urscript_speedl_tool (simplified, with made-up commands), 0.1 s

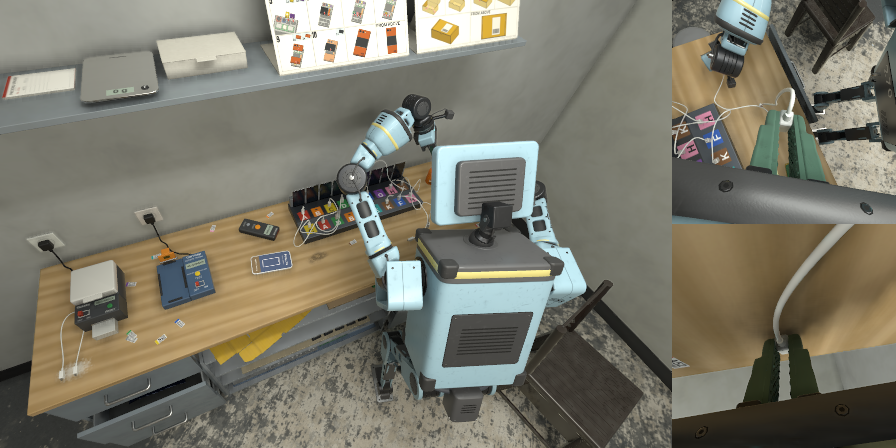R 699 1215 1097, 52 79 33, -53 -1 85, 10. L 406 761 922, 55 83 -12, -21 -1 -98, 10. Base. Camera 2036, 5 78 62, 100 -6 0

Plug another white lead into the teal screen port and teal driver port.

right: speedl(in_tool([0.000, 0.000, 0.000, 0.00, 0.00, 0.00]), a=5)
right: rq_move(255)
left: speedl(in_tool([-0.034, -0.051, 0.083, 0.03, -0.01, -0.05]), a=5)
left: rq_move(255)
set_base([0.000, 0.000, 0.00])
